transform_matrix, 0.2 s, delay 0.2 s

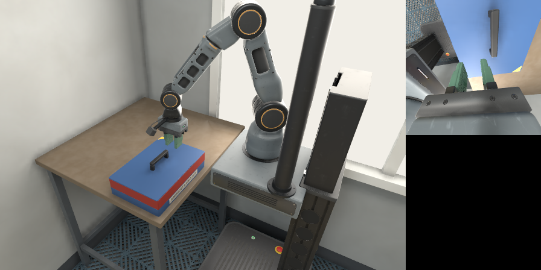R 355 164 1012, 0 0 -100, 100 0 0, 30. Base. Camera -160 855 1606, 41 -73 -55, -87 -50 1
matrix: 0.000 1.000 0.003 0.355 1.000 0.000 0.003 0.164 0.003 0.003 -1.000 1.012; gripper: 0.030
base: 0.000 0.000 0.000

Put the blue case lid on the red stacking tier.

done
